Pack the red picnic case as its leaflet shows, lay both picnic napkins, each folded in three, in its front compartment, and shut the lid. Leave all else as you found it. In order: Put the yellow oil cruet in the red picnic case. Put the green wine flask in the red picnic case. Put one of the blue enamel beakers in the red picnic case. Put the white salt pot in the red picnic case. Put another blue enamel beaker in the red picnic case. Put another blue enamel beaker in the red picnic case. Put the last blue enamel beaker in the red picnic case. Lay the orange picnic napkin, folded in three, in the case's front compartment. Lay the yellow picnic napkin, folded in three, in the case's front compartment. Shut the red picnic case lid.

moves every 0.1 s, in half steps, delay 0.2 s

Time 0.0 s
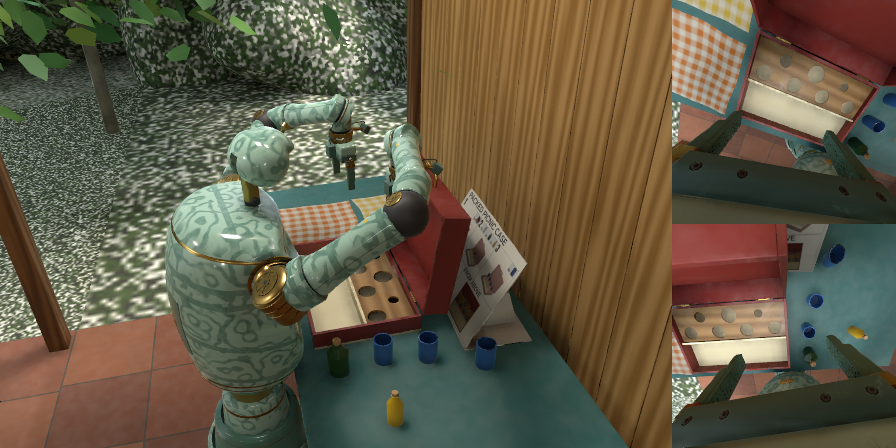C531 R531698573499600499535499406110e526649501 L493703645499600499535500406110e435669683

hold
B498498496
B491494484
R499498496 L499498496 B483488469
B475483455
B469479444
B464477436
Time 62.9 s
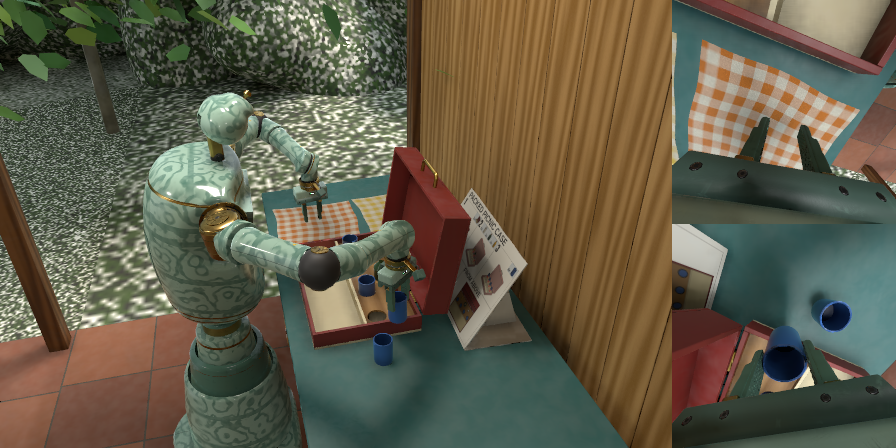C531 R525757567501600500436500423051e481685511 L462768701500600500405500470039e415696754

R461512540500490500500
R483526517
R494520506
R499506501
hold
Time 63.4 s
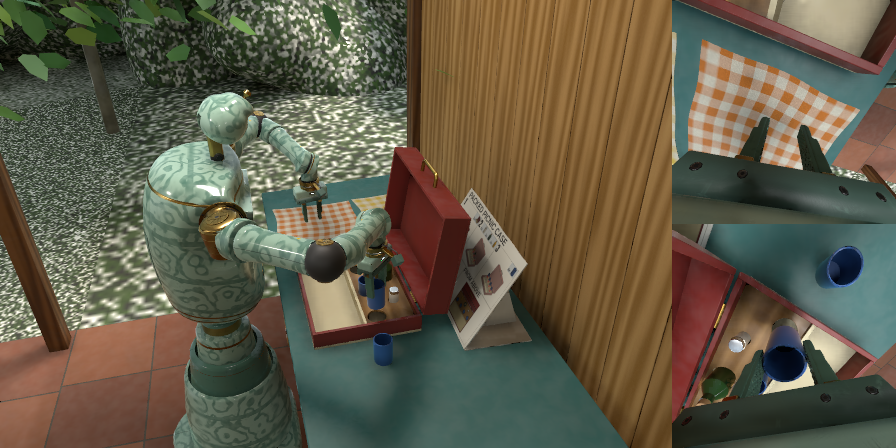C531 R512758580501600500444500417051e484685516 L462769702500600500405500470039e415696754

hold
R499510499
R500522497
R501530499
R500532500
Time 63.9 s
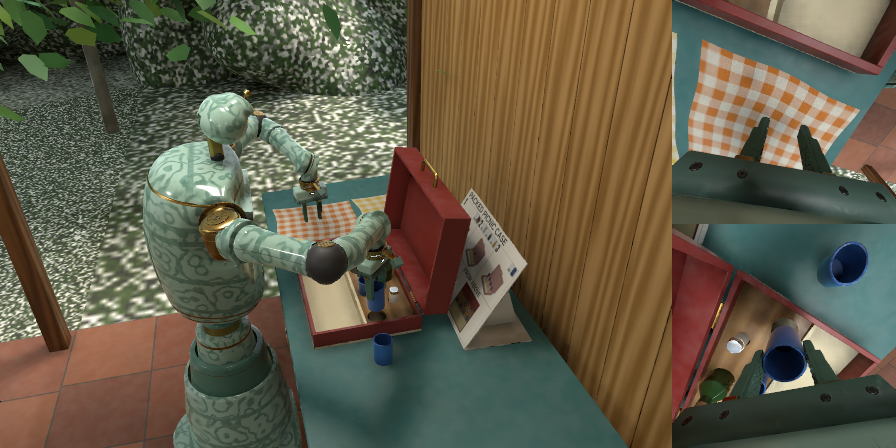C531 R512760581500600500444500417051e484686516 L462768701500600500405500470039e415696754

R500532500
R500530500
R499528499
R499528499
R499524499
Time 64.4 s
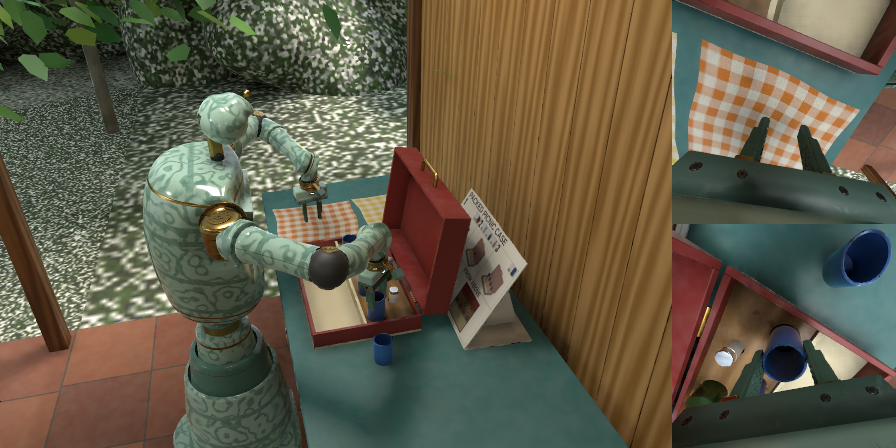C531 R512769580500600500444500417051e485690517 L462768701500600500405500470039e415696754

R500518500
R500510500
R499502499500500500515
hold
hold
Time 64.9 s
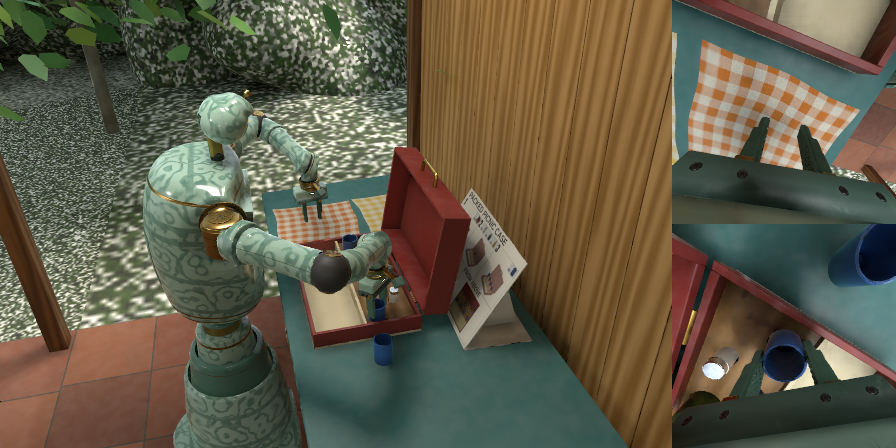C531 R512775580500600500444500417051e485693518 L462768701500600500405500470039e415696754

hold
R500494500
R500478500
R500458497
R503446477500504500503
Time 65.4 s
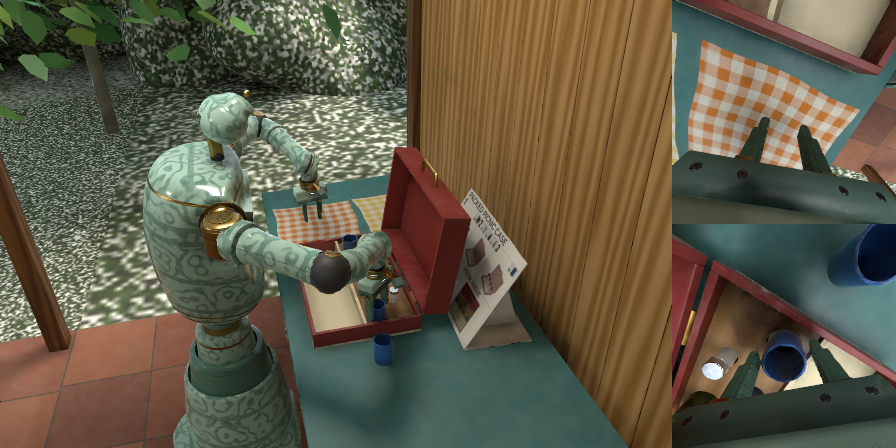C531 R512774580500600500444500417066e485693518 L462769701500600500405500470039e415696754

R508446454500510500506
R508472424500516500500
R504504402499522501504
R503518393499524501500
R501520397500522500500
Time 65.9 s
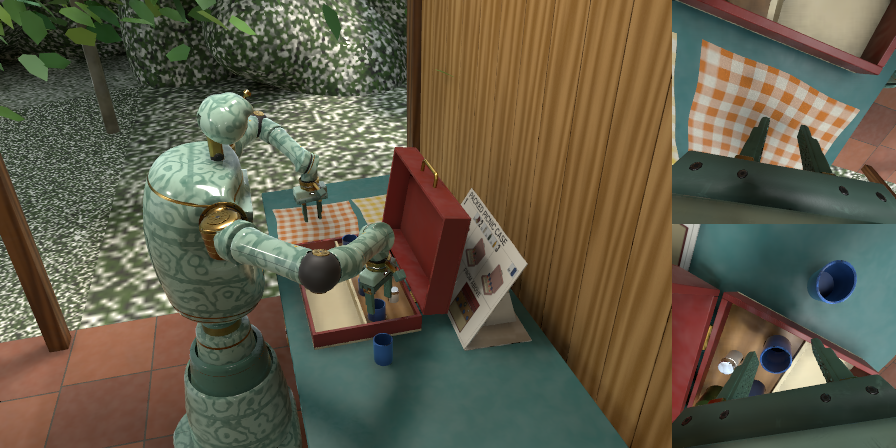C531 R514763570501600500438501421072e479688509 L462769702500600500405500470039e415696754

R501514417500518500500
R501508446500512500500
R499504473
R499502493499500501503
hold
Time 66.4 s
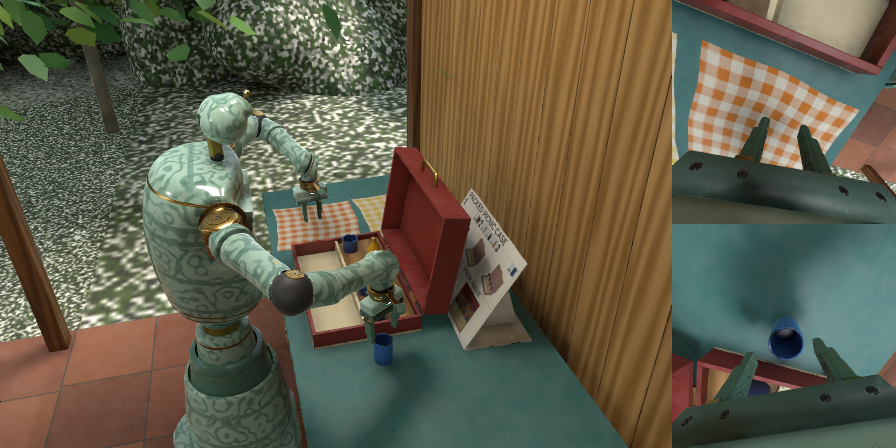C531 R515767546500600501425501434076e466691497 L462768701500600500405500470039e415696754

hold
hold
R500498500
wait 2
R500516500
R500534500
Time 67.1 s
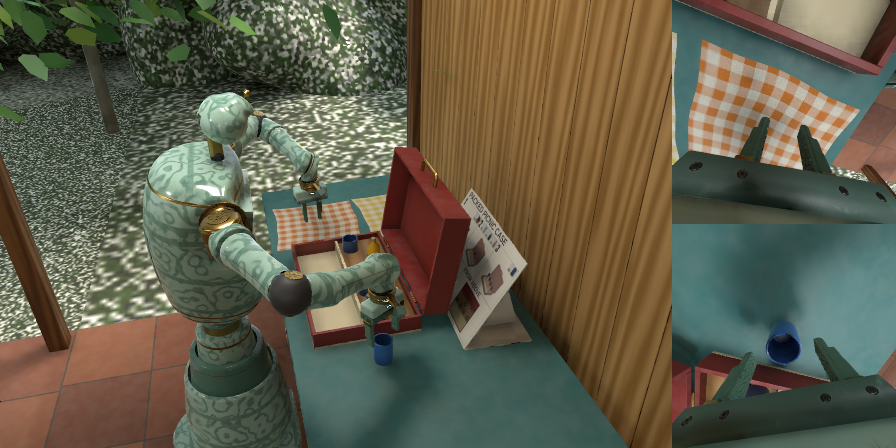C531 R515767545500600500425500434079e465691497 L462768701500600500405500470039e415696754

R500540500
R499536501
R499522501
hold
hold
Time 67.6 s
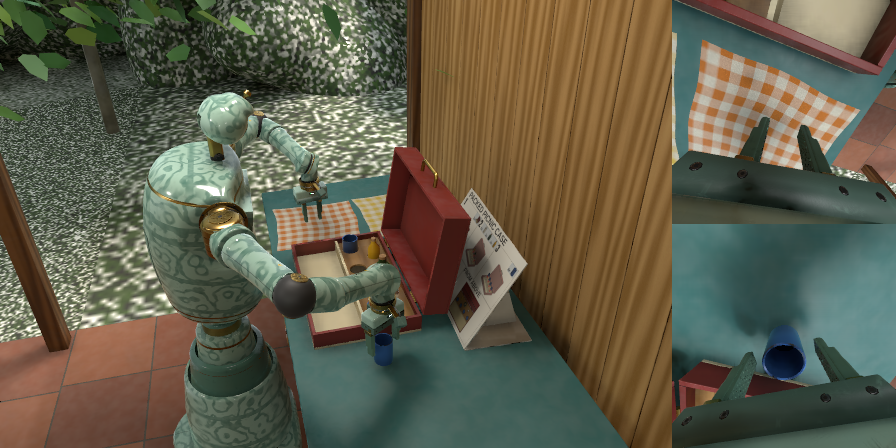C531 R515776545499600500425500434079e467693498 L462769701500600500405500470039e415696754

R499498499499502499460
R499500499499502499460
R500500500500500500460
R500500500500498500460
R500500500501500499490
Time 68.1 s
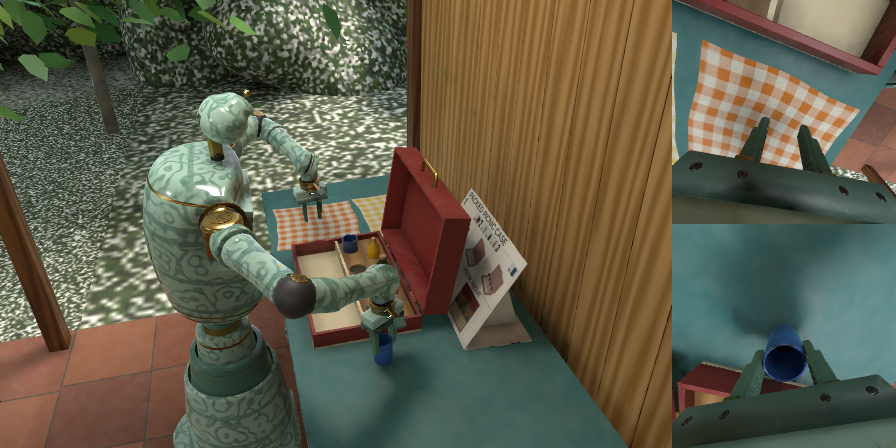C531 R515776545500600500424500435050e467694498 L462768701500600500405500470039e415696754

R500500500501500499490
R500496500500500500490
R500480503
R498460510500498500500
R498442535500490500500
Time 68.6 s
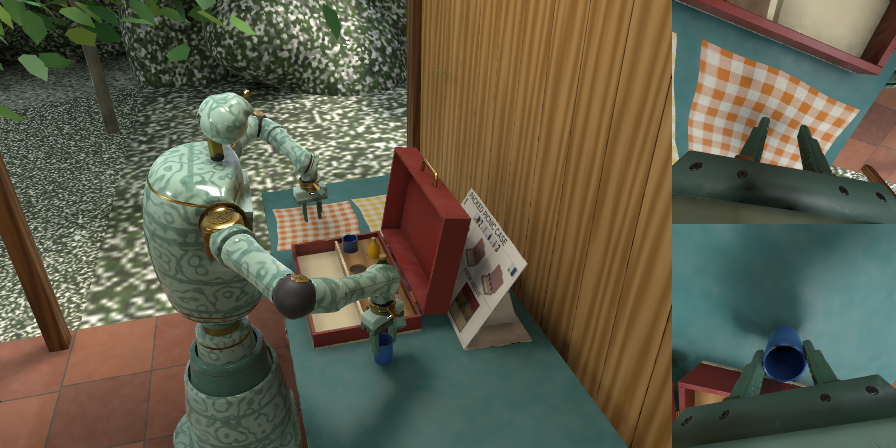C531 R515776546500600500425500434051e467694498 L462769701500600500405500470039e415696754

R497428561500482500500e525468520
R498426576500478500500e536464532
R495432582500478500500e539466538
R495436585500476500500
R495440588501476501500
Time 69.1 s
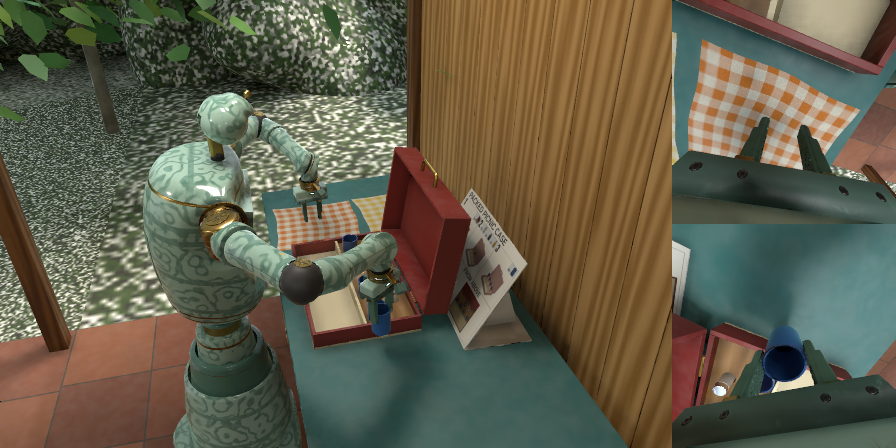C531 R515759560501600500434500425051e471687501 L462769702500600500405500470039e415696754

R491454595501476501500
R486468599500476500500
R480484601500476500500
R479494603501476499500
R479498606503478500500
